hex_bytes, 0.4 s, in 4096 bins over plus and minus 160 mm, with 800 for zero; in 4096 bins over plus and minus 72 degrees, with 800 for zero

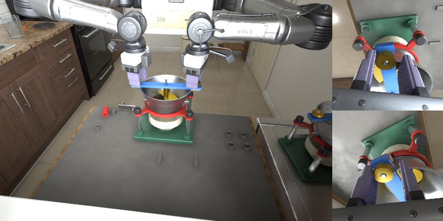R -96 329 609, 0 100 1, 38 -1 93, 37. L 94 328 588, 0 100 0, -40 0 -92, 37. Base. Camera 549, 0 61 79, 100 0 0

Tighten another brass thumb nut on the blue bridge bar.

8037F97FF8018037F9FFB8018058028008017F8FFF800800800
